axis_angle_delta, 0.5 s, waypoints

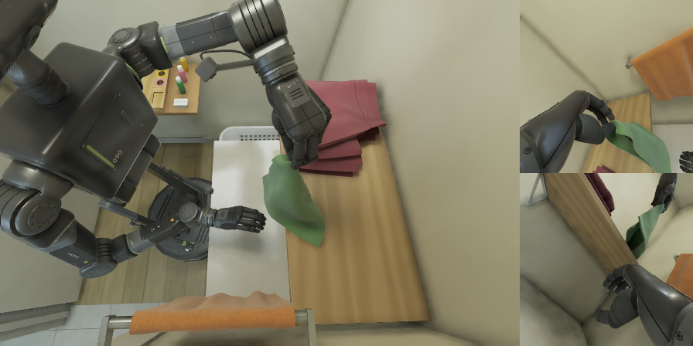R 453 -41 183, 89 4 -45, 43 25 87, 45, tips 15 17 124, 21 77 125, 4 77 125, -13 77 122, -28 79 110. L 501 14 595, 25 -21 -95, -72 62 -32, 0, tips 17 -41 123, 25 -57 126, 7 -53 124, -10 -43 56, -22 -42 51. Base. Camera 490 -196 987, -10 38 -92, 95 31 3

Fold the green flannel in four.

right position: 0.2 -0.5 -0.9; gripper: 4.5; thumb: 0.0 0.0 0.0; index: 0.0 0.0 0.0; middle: 0.0 0.0 0.0; ring: 0.0 0.0 0.0; little: 0.0 0.0 0.0
left position: -4.8 0.6 1.6; rotation: -0.59 -0.55 0.59 2.7; thumb: 0.1 -2.2 -1.0; index: -0.4 1.4 -0.5; middle: -0.1 0.8 -0.4; ring: 0.0 0.0 0.0; little: 0.0 0.0 0.0
base: 0.0 0.0 0.0
